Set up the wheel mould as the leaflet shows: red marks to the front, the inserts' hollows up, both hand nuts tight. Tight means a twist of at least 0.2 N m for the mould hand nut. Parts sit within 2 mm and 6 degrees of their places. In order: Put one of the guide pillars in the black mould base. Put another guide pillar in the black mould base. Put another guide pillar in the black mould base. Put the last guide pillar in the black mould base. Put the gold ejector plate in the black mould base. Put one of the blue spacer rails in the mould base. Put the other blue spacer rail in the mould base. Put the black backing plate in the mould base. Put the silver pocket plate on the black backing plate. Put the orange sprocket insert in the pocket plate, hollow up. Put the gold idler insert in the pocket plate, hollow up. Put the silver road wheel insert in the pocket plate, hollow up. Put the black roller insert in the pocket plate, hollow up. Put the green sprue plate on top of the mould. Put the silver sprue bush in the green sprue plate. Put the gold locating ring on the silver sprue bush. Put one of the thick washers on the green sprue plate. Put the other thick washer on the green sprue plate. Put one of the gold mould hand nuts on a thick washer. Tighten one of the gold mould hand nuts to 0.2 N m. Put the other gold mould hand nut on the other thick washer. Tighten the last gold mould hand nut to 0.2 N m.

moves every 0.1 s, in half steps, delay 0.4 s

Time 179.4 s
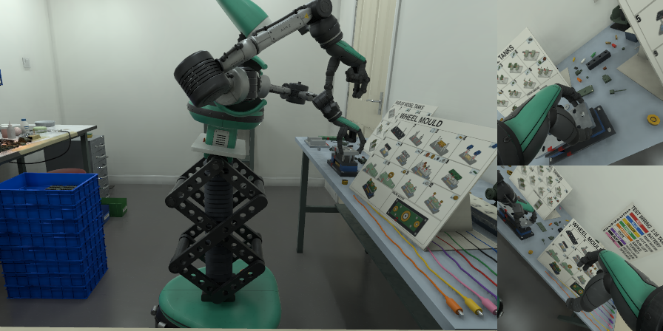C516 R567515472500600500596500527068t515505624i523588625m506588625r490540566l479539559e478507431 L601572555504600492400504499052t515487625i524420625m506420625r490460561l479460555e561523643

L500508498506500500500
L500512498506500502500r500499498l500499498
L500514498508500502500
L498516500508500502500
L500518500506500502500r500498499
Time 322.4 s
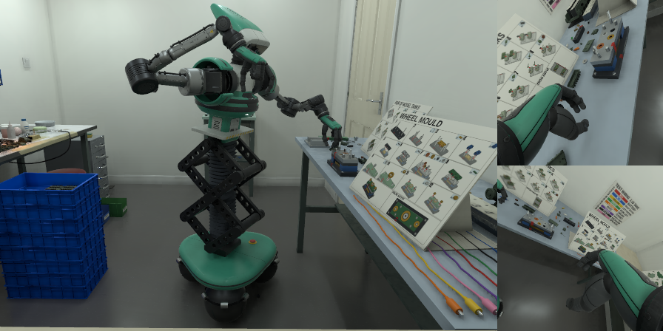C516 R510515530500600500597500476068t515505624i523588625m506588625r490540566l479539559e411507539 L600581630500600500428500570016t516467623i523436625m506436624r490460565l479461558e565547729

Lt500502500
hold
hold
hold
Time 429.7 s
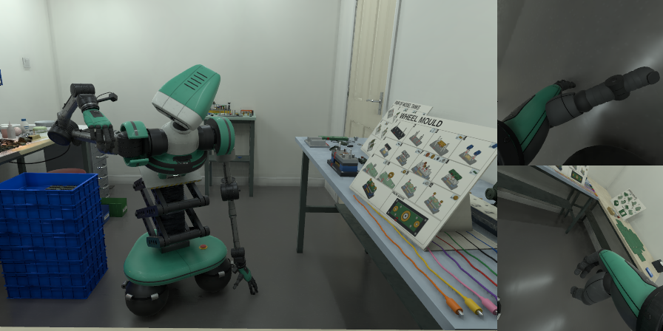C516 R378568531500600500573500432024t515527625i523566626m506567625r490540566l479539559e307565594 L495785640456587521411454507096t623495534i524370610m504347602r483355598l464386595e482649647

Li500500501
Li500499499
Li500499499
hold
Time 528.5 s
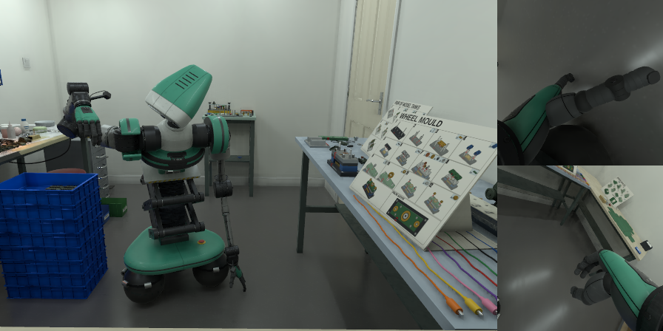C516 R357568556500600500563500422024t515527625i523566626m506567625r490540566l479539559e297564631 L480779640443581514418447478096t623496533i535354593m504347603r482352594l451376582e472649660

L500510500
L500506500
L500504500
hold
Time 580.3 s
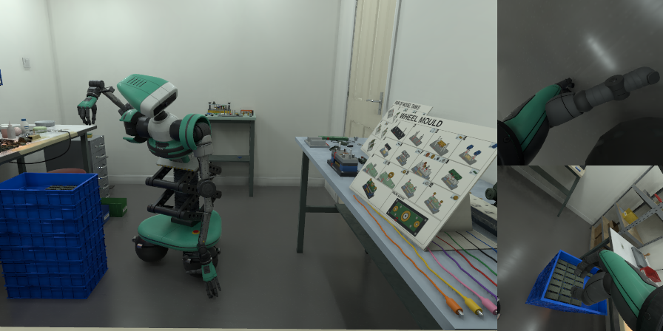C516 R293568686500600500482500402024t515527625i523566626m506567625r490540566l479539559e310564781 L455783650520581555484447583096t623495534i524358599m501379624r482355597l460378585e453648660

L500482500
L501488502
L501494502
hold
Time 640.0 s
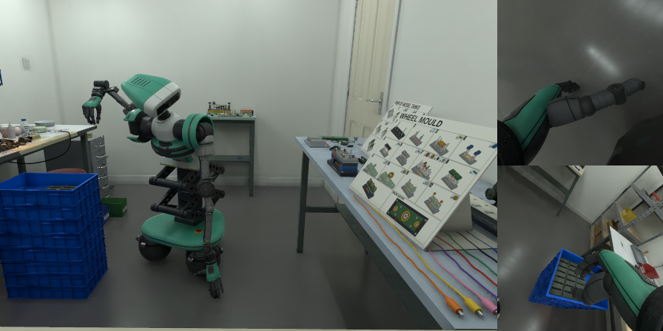C516 R296568691500600500480500402024t515527625i523566626m506567625r490540566l479539559e316563786 L462784647528584546497452588094t616485564i531381616m504371620r482356597l460375583e449648659

Lt492504510
Lt493504508
Lt494503507
Lt495502505
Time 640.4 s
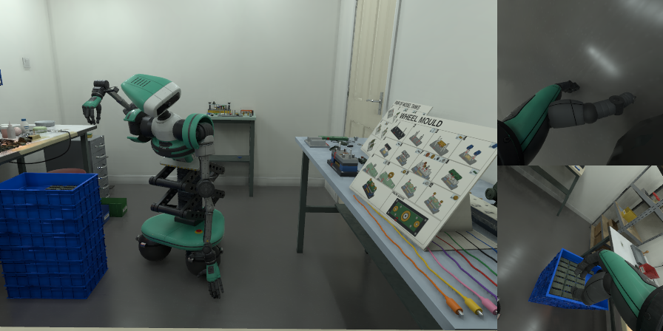C516 R296568691500600500480500402024t515527625i523566626m506567625r490540566l479539559e316563786 L462784647528584546497452588096t604488584i531381616m504371620r482356597l460375583e449648659

Lt495502504
Lt496501503
hold
Lt498500502
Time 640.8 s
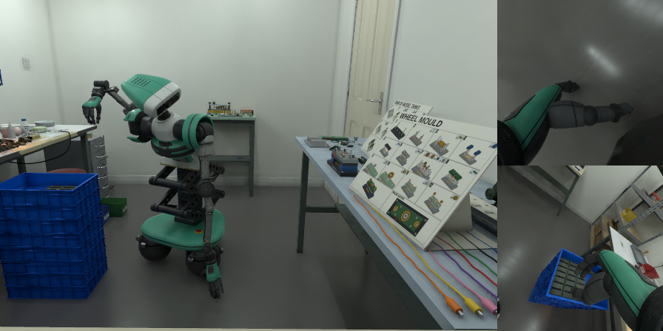C516 R296568691500600500480500402024t515527625i523566626m506567625r490540566l479539559e316563786 L462784647528584546497452588096t595493594i531381616m504371620r482356597l460375583e449648659

Lt500487503i499503501m501511507r496505506l492502500
Lt496454498i499508503r496511511l492506505
Lt484427489r498516514l495509508
Lt478432486r501516512
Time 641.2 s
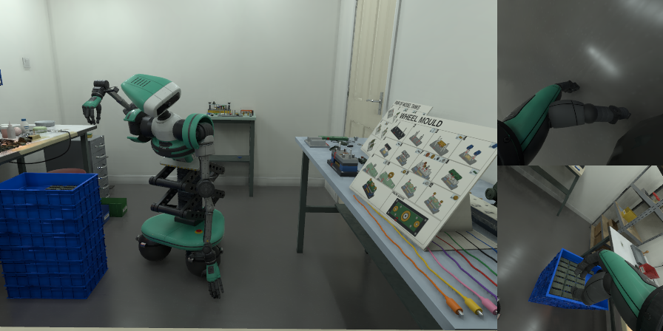C516 R296568691500600500480500402024t515527625i523566626m506567625r490540566l479539559e316563786 L462784647528584546497452588096t590495598i531381616m504371620r482356597l460375583e449648659

Lr503522513l500505504
Li499501500r501511506l500504502
Lr501511505l501505503
Lr500506502l501506503
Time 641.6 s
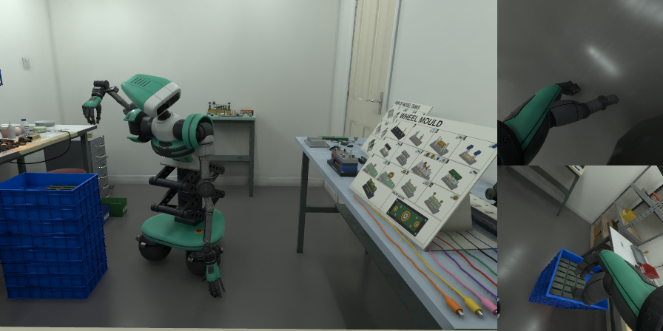C516 R296568691500600500480500402024t515527625i523566626m506567625r490540566l479539559e316563786 L462784647528584546497452588041t585440595i530388619m504381626r479369610l454385593e449648659

Ll502507502
Ll502508502
Li499501500m501499499l499496496
Lt499500500i499503501m501502500r501503501l500500499
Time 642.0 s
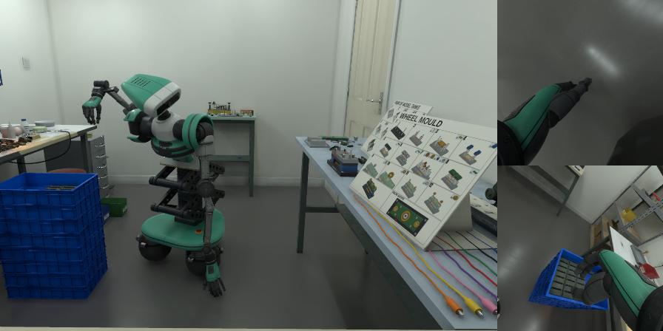C516 R296568691500600500480500402024t515527625i523566626m506567625r490540566l479539559e316563786 L462784647528584546497452588012t569412587i530390619m504382627r481386619l455394600e449648659

Li499499500m501501500r501500500l501505502
Lm502501500
Lr500499500
Lt501500500i499498499
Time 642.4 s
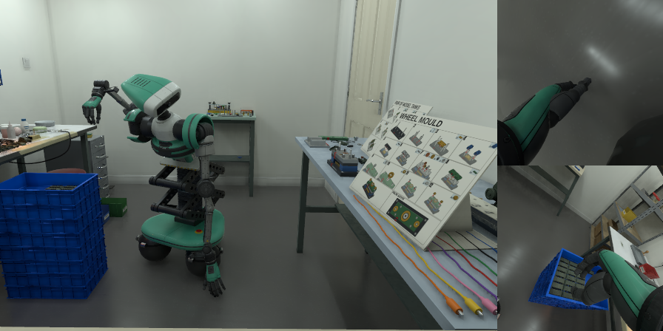C516 R296568691500600500480500402024t515527625i523566626m506567625r490540566l479539559e316563786 L462784647528584546497452588011t569412587i530391619m504382626r481389621l456398601e449648659

hold
hold
Li498499500m502500501
hold
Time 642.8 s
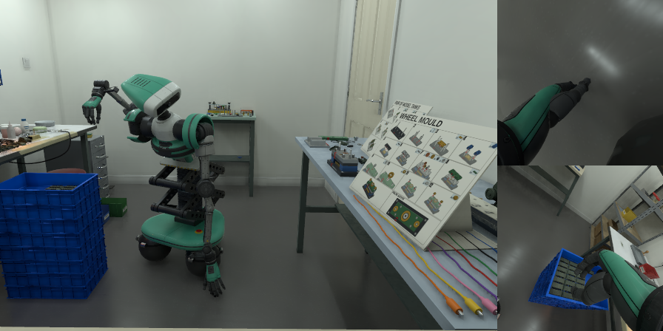C516 R296568691500600500480500402024t515527625i523566626m506567625r490540566l479539559e316563786 L462784647528584546497452588011t568412587i530390619m505382626r482389621l458405604e449648659

Li498509503m501511503r501509502l502507502
Li498511503r501511502l503509502
Li498511502m501511502r501511502l503509502
Li497511501m501513502r501512502l502510501
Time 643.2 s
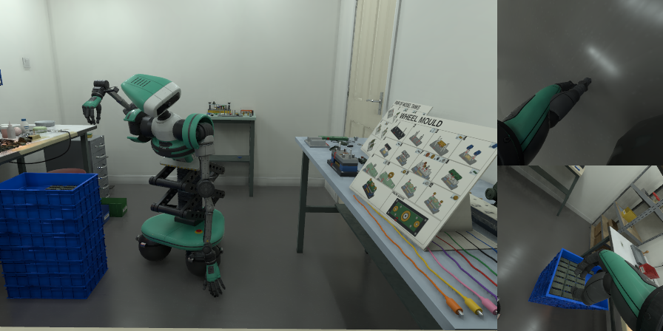C516 R296568691500600500480500402024t515527625i523566626m506567625r490540566l479539559e316563786 L462784647528584546497452588012t569412587i530389619m505381626r482390621l458405604e449648659

Li497511501m501513502r501513501l502510501
Li497512501m501513501r501512501l502510501
Li497512500m501513500r501512500l503510500
Li497511499m501512500r502512499l503509499
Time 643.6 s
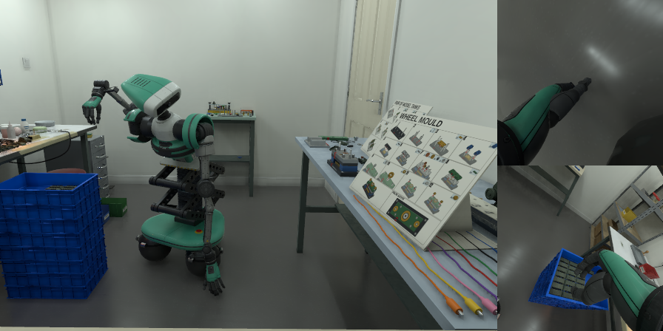C516 R296568691500600500480500402024t515527625i523566626m506567625r490540566l479539559e316563786 L462784647528584546497452588000t569412587i529401622m505393629r483401623l461415606e449648659

Li498511499m501513499r502511499l502509499
Li498511498m501513499r502511498l502509498
Li498511497m501512498r501511497l503509498
Li498510497m501512498r501510497l503508497
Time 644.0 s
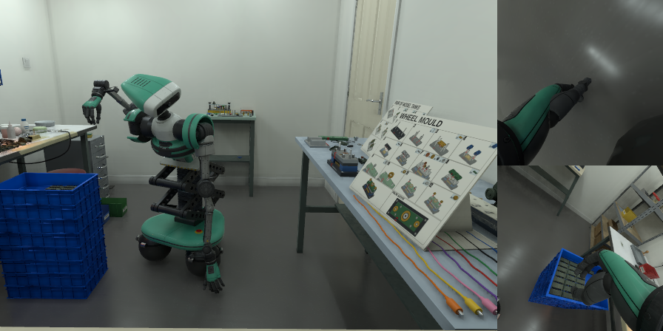C516 R296568691500600500480500402024t515527625i523566626m506567625r490540566l479539559e316563786 L462784647528584546497452588000t569412587i526417623m504408630r484417624l464428607e449648659

Li498510496m501512497r501511496l503508497
Lm501512497r501509496l501507497
Lm501511496l501505498
Lm501511496r500503499
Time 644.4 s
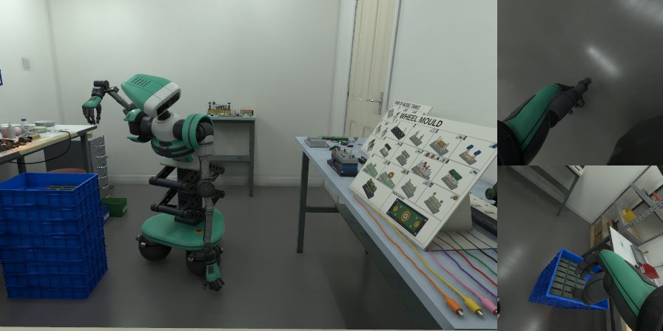C516 R296568691500600500480500402024t515527625i523566626m506567625r490540566l479539559e316563786 L462784647528584546497452588000t569412587i525432619m504420629r487432621l468439605e449648659

Lm501501500
Lt499500500m501502500r500501500
Li500498501m501504499r500502499l500501500
Lt499499500
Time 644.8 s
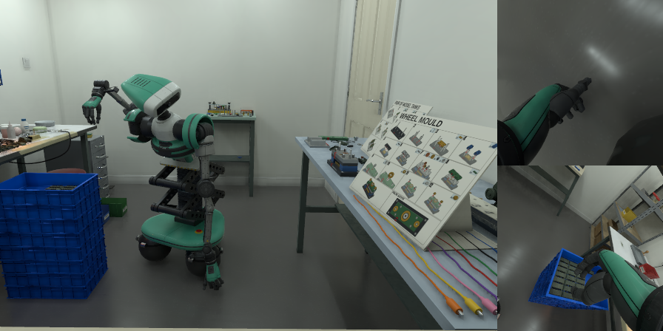C516 R296568691500600500480500402024t515527625i523566626m506567625r490540566l479539559e316563786 L462784647528584546497452588000t569412587i523443615m504428627r488442617l470447601e449648659

Lt497498499l500501499
hold
Lt499500500
Lt497498499
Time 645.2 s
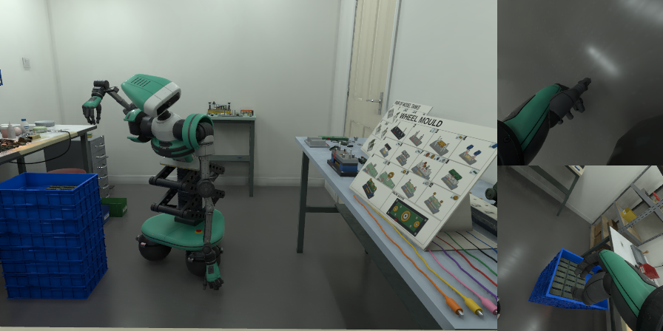C516 R296568691500600500480500402024t515527625i523566626m506567625r490540566l479539559e316563786 L462784647528584546497452588000t568412587i523443615m505427628r488444617l470448601e449648659

Lt496497499
Lt497497499
Lt497498499
Lt499499499
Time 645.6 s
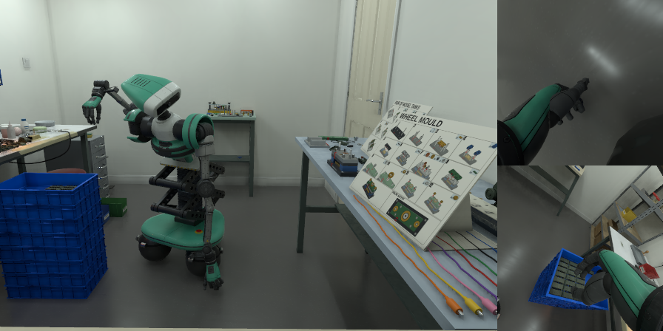C516 R296568691500600500480500402024t515527625i523566626m506567625r490540566l479539559e316563786 L462784647528584546497452588000t566410586i523444614m505428627r487444616l470449600e449648659

Lt500500499
Lt499500500
Lt499500500
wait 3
Lt499500499
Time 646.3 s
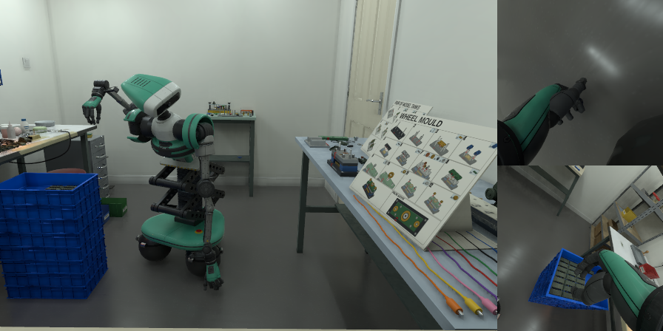C516 R296568691500600500480500402024t515527625i523566626m506567625r490540566l479539559e316563786 L462784647528584546497452588000t559407583i523444614m505428627r487444616l470449600e449648659

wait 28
L499496506
L501484502
L503466498e607480528
L502452496
L500444497
L500440500
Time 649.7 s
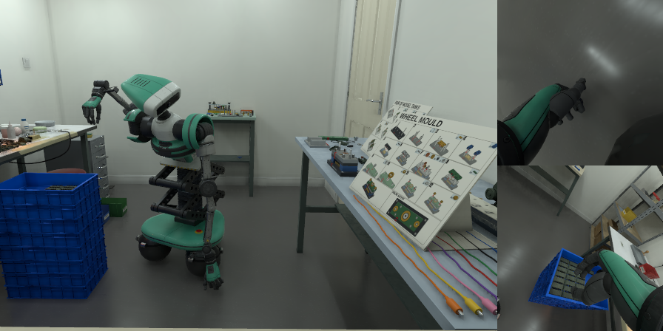C516 R296568691500600500480500402024t515527625i523566626m506567625r490540566l479539559e316564786 L462783648528584546497452588000t560407583i523444614m505428627r487444616l470449600e458648661

L498444501
L498450501
L500462500
L500474500
